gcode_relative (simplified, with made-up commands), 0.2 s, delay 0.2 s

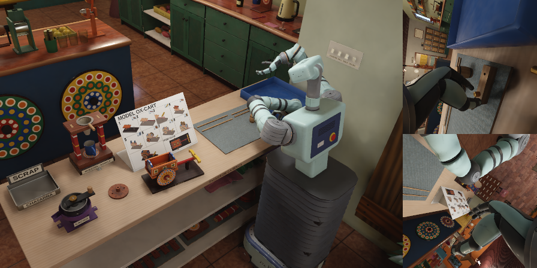R 450 -51 1221, 88 31 -36, -41 88 -25, 72, tips 12 -3 104, 18 81 105, 4 81 106. L 386 -162 845, 13 40 -91, -95 32 0, 12, tips 13 -22 105, 13 -57 106, 5 -37 62. Base. Camera -689 1359 2088, 60 -53 -60, -64 -77 4

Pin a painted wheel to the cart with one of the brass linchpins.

T1 G91 G1 X0.0 Y0.0 Z0.0 A0.0 B0.0 C0.0 S72.2
T2 G91 G1 X0.0 Y0.0 Z0.0 A0.0 B0.0 C0.0 S11.1
T2 M100 (thumb) -0.5 -1.9 -0.2
T2 M100 (index) 0.0 2.1 0.0
